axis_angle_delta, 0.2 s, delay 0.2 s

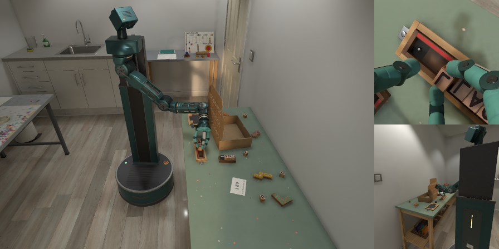R 409 486 57, 48 -13 -87, -88 -14 -46, 33, tips 0 -30 152, 19 11 156, -20 11 156. Base. Camera 1483 403 929, -83 0 -55, 0 100 -1

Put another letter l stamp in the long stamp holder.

position: 0.2 -0.4 -0.3; rotation: 0.94 0.34 -0.05 9.1; gripper: 1.8; thumb: 0.0 0.0 0.0; index: -0.7 -0.4 -0.3; middle: 0.7 -0.4 -0.3
base: 0.0 0.0 0.0
